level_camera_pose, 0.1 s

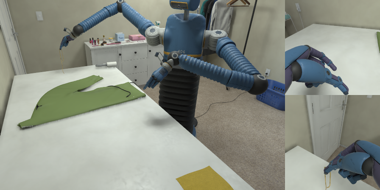R -726 429 1761, -49 79 -37, -60 0 80, 0, tips 17 47 142, 14 54 144, 6 36 67, -9 36 57. L 28 490 1091, -58 79 19, 32 0 95, 26, tips 16 -12 144, 15 -71 142, 6 -34 81, -9 -31 70. Camera 682, 0 45 89, 100 -1 0
R318607690451579463440500580000t500500500i500500500m500500500r500500500 L507622523442579519532500595026t500500500i500500500m500500500r500500500

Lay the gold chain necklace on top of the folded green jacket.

R321602680451578462438500579000t504543484i511453470m500501498 L507622523442579519532500595027t499501499
